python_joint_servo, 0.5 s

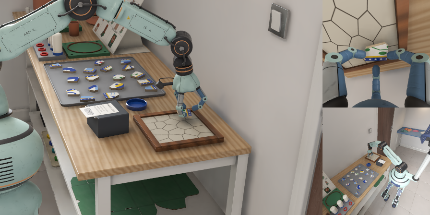R joints 104 56 64 14 54 -62, -196 -670 51, -4 -16 -99, 66 -75 9, 42, tips 0 -34 135, 29 19 135, -16 9 129. Torso joints 144. Base. Camera -1663 16 813, 84 -33 -42, -35 -94 4
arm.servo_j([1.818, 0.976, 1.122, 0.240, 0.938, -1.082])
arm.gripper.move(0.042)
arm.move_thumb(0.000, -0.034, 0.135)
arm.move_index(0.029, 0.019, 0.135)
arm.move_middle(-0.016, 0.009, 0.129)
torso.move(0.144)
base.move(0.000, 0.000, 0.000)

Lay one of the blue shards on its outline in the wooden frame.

arm.servo_j([1.919, 1.171, 0.790, 0.277, 1.072, -1.438])
arm.gripper.move(0.027)
arm.move_thumb(0.000, -0.028, 0.132)
arm.move_index(0.023, 0.009, 0.131)
